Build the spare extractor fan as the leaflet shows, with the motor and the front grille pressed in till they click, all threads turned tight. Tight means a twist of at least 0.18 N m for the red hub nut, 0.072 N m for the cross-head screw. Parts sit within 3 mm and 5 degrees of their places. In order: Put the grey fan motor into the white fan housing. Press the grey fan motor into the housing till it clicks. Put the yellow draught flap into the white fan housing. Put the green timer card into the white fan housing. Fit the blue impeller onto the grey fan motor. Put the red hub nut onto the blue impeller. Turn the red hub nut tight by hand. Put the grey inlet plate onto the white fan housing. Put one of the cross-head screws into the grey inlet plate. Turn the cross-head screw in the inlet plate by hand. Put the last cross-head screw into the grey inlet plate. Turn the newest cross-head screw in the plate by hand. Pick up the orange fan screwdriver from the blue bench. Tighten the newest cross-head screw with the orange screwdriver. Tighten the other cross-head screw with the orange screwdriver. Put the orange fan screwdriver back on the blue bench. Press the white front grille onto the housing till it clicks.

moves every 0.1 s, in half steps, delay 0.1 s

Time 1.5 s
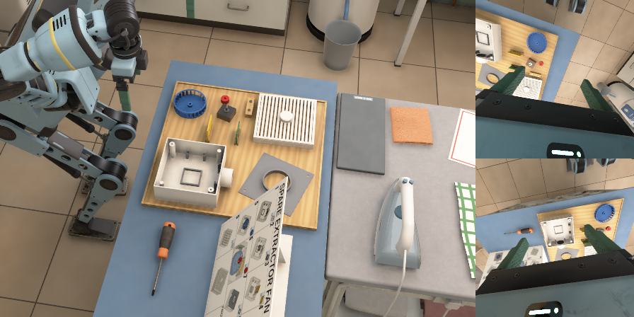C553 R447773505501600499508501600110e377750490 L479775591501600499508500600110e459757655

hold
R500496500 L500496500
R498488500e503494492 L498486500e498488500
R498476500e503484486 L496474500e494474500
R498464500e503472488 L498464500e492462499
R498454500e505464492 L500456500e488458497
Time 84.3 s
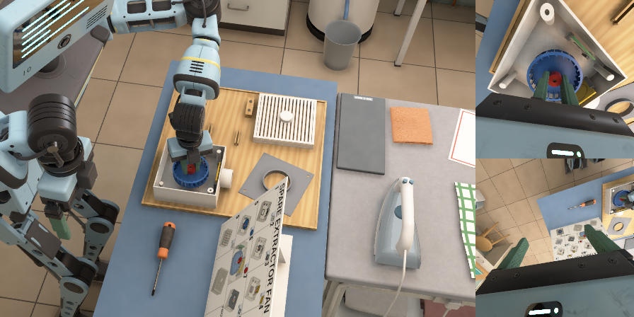C553 R440729394501600499519501598110e371708383 L481845499500600500595500532023e487763571

L500502500500494500500
L500500500502454500500e500492498
L500498500502410500500
L500498500500390498500
L500500500500386498500e500500502
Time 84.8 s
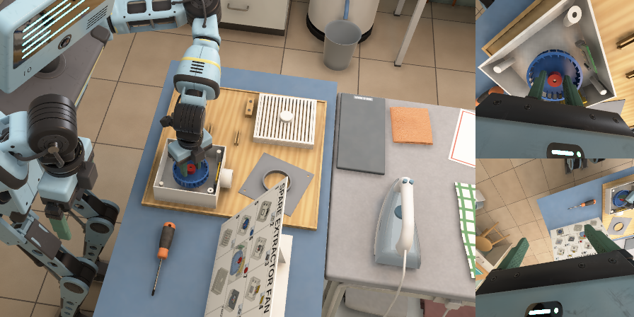C553 R440729393501600499519500598110e371708383 L481845499500600500572500569034e487763570

L500500500500384500500
L500500500500384500500e500498502
L500502500500384500500
L500500500500386500500
L500500500500384500500e500498502
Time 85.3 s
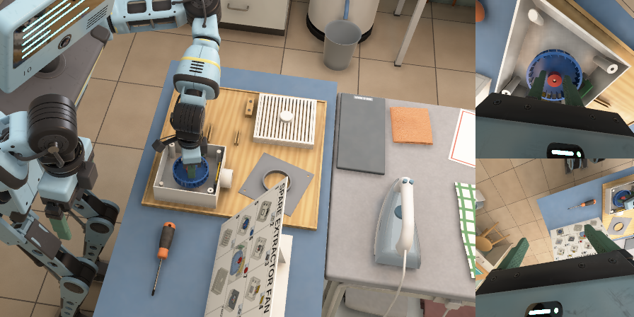C553 R440729393501600499519501598110e371708383 L481845499500600500474500597034e487763571

L500500500500384500500
L500500500500386500500
L500500500500386500500e500502502
L500500500500386500500
L500500500500384500500e500498500
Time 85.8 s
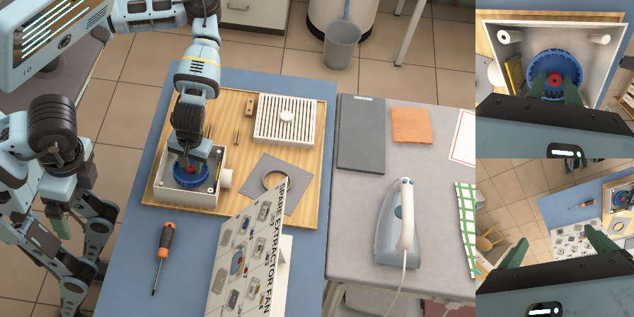C553 R440729394501600499519501598110e371708383 L481845499500600499403500524034e486763571

L500502500500384500500
L500500498500386500500
L500500500502384500500e500498498
L500500500502384500500
L500500500500386500500
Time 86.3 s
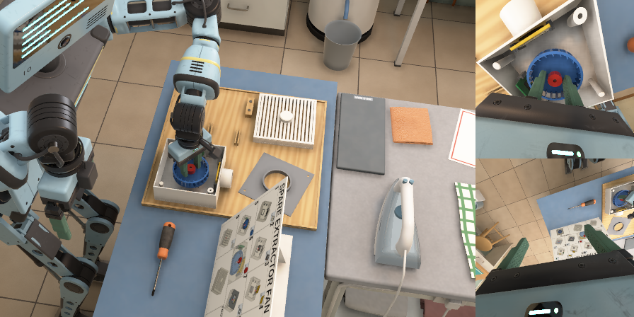C553 R440729394501600499519501598110e371708383 L481845499500600500432500426034e487763571

L500500500500386500500e500500500
L500500500500384500500
L500500500500384500500
L500500500502386500500e500500498
L500500502502386500500
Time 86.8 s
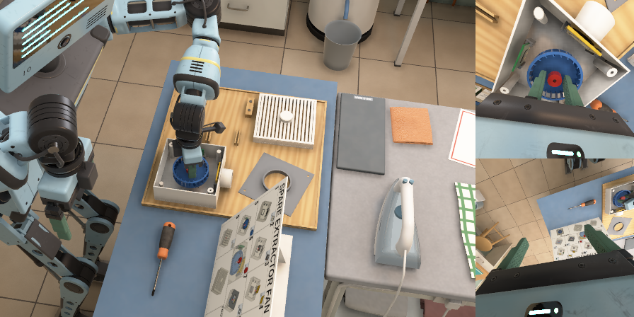C553 R440729393501600499519500598110e371708383 L481845499500600499533499405034e487764571

L500500500500392500483
L500502500500462500500
L500500500500552500500e500494498
L500502500500602500500
L500502500500614500500
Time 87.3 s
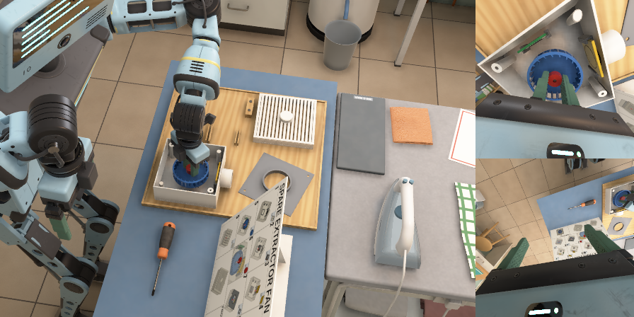C553 R440729393501600499519500598110e371708383 L481845499500600500555500417024e487764571

L500504500500614500500e500498498
L500504500500614500490
L500506500500616500500
L500506500500616500500e500498500
L500506500500616500500
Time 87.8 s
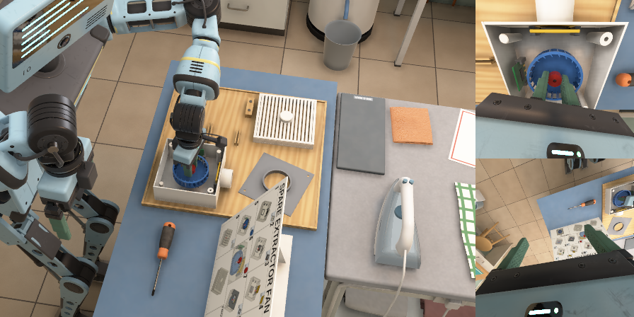C553 R440729394501600499519501598110e371708383 L481845499500600500454500411024e487764571

L500506500500616500500
L500506500498614502500e500500500
L500506500500616502500
L500506500500616500500
L500506500500616502500
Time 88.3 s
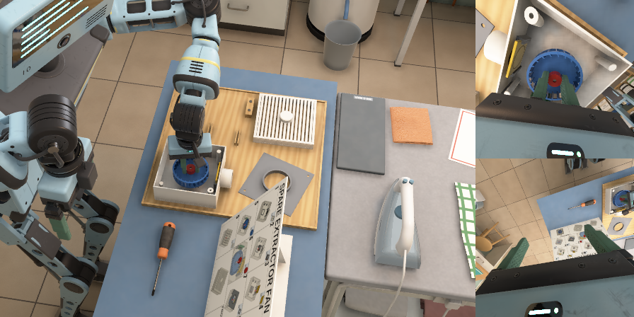C553 R440729394501600499519500598110e371708383 L481845499501600500400501498024e486763570

L500506500500616502500e500500500
L500506500500614502500
L500506500500614502500
L500506500500616502500e500500498
L500506500500616502500
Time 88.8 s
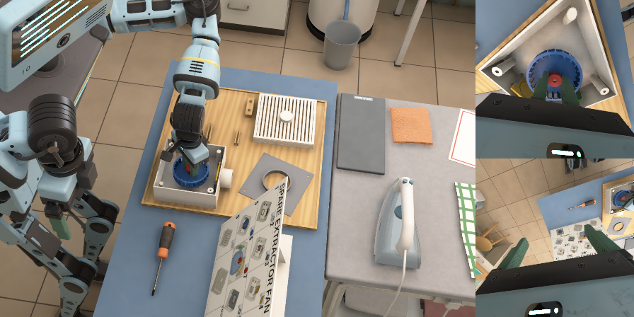C553 R440729394501600499519501598110e371707383 L481845499500600499451501587024e486763571

L500506500500614502500
L500506500500614502500
L500506500500596502500e500500496
L500506500500574500500
L500506500502560500500
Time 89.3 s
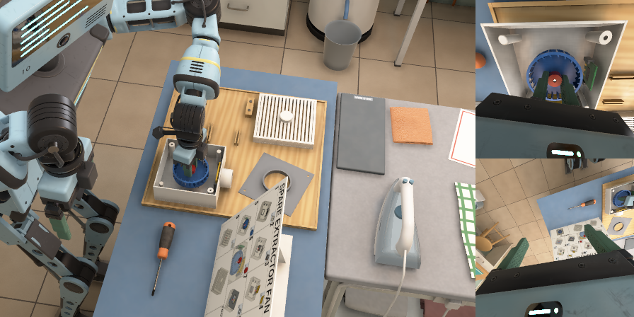C553 R440729394501600499519501598110e371707383 L481845499500600500544500590024e486762570

L500506502502556500500
L500506502500558500500
L500506500500558500500
L500506500500558500500
L500506500500558500500e500498496
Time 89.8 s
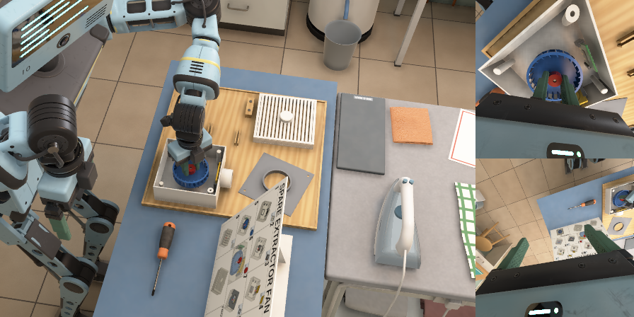C553 R440729393501600499519500598110e371707383 L481845499500600500584500555024e486763570

L500506500500558500500
L500506500500556500500
L500500500500500500500
hold
hold
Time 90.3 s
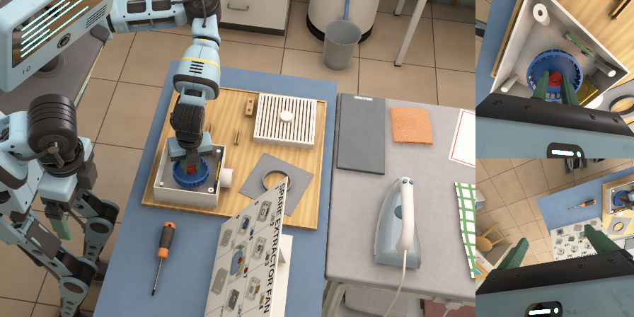C553 R440729394501600499519500598110e371707383 L481845499500600500596500529024e486762570

hold
hold
L500500500500504500500
L500502500500530500500
L500504500500554500500
L500504500500542500500
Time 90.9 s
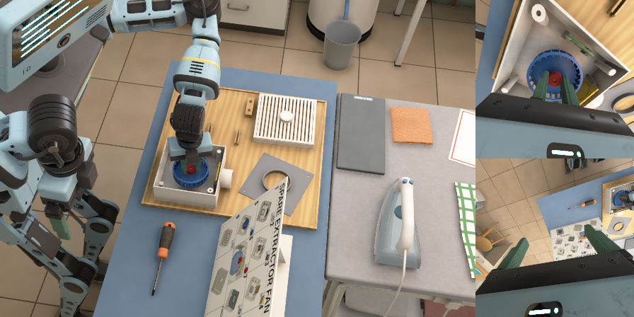C553 R440729394501600499519501598110e371707383 L481845499500600500599500516024e486763570

hold
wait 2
L500502500
L500500500500502500510
hold
hold
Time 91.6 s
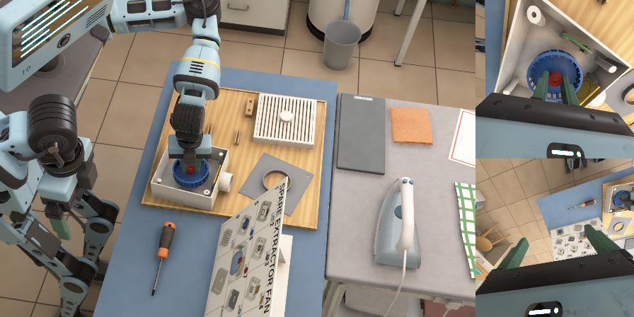C553 R440729394501600499519500598110e371707383 L481845499500600500600500504028e486763570

hold
hold
hold
L500486500e498486500
L502470500e498476506
L504448500500498500500e495470510
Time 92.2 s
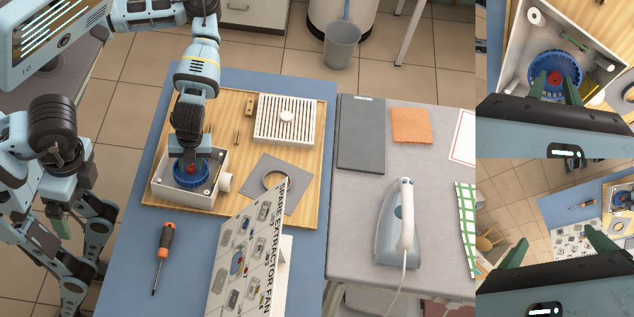C553 R440729394501600499519501598110e371707383 L481843499501600500600499503034e486762570

L508438501500492500500e493466511
L528442498500476500500
L550464498500456500540
L574490498500436500540
L591510497500422500540
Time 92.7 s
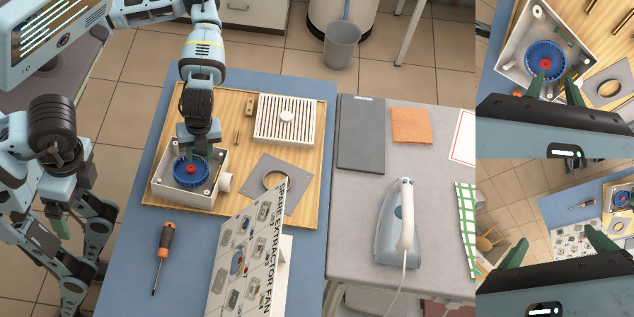C553 R440729394501600499519501598110e371707383 L489830498501600500596499527047e485755573

L596520498500416500540e506514480
L596522498500414500531e506516474
L599524496500412500500e507520466
L599528496500414498500
L595536498500418498500
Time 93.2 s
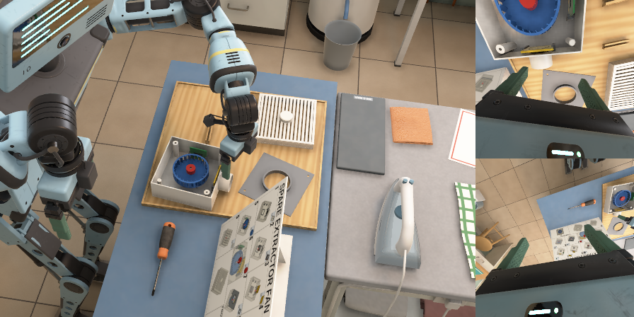C553 R440729394501600499519501598110e371708383 L515836498500600500547500588100e486759567

L593538497500420498500
L587540497500424500500
L577536496500434498500
L556528497500450498500
L536518497500468498500
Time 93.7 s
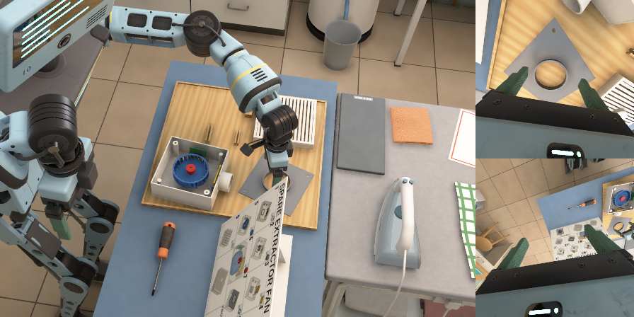C553 R440729393501600499519501598110e371708383 L538845498500600500480500598100e487770553

L516510497498486498500
L504502498498496498500
L500500500500500500500
L500500500
hold
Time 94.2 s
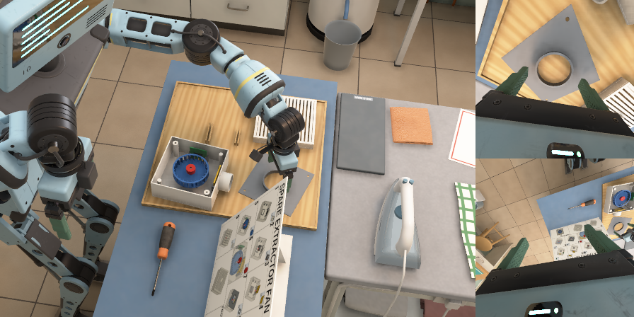C553 R440729394501600499519501598110e371708383 L542847498500600499470501595100e487773549

hold
hold
L500518498
L500534498502502500500
L498538498
L500528498
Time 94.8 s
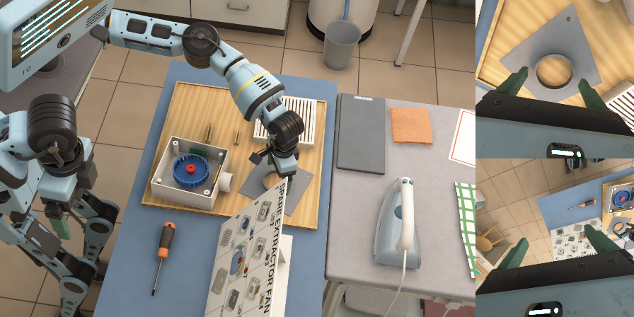C553 R440729394501600499519501598110e371708383 L542851497500600500470500596100e486776547

L500516500
hold
hold
L500500500500500500475
hold
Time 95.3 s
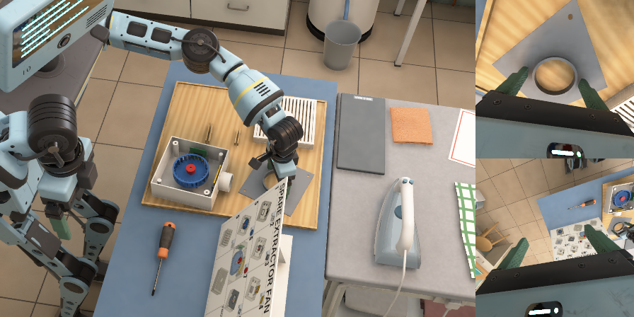C553 R440729394501600499519500598110e371708383 L542854497500600500471500596100e486778546

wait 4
L500500500500500500491
hold
hold
L500484500
L500464500
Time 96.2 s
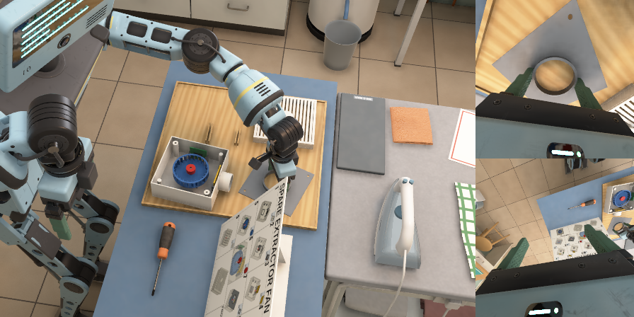C553 R440729394501600499519500598110e371708383 L542854497500600500471500596081e486778546

L498436500500502500500
L486420499500508500500e504442524
L464426501500524500500e503436542
L438448503500540500500e501446558
L413474505500554502500e501458560
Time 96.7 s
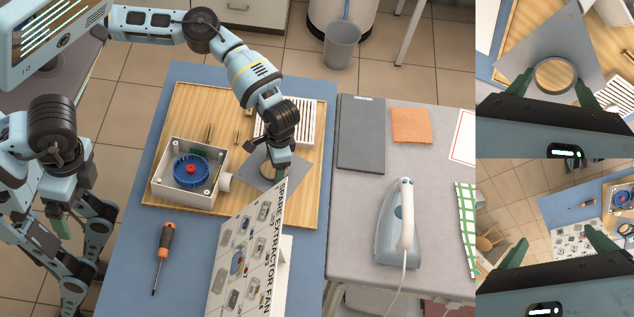C553 R440729393501600499519500598110e371707383 L536837497501600500483500599081e487766552

L397488504500566502500
L387498505500572502500
L385498505500572502500
L387500503500572502500
L387500503500572502500e494482522
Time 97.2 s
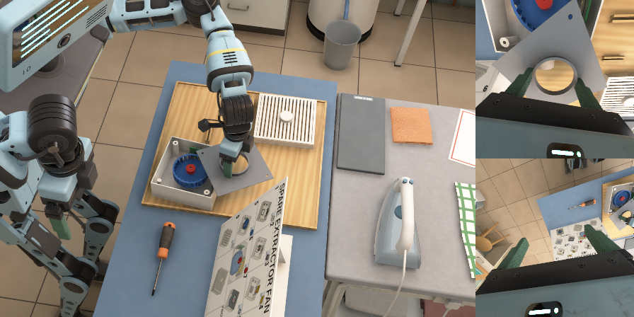C553 R440729394501600499519500598110e371708383 L508835498501600500544500590081e486758567

L393500503500570500500
L402500502500564500500
L424502502502548502500
L452500502502530502500
L478500500500514502500
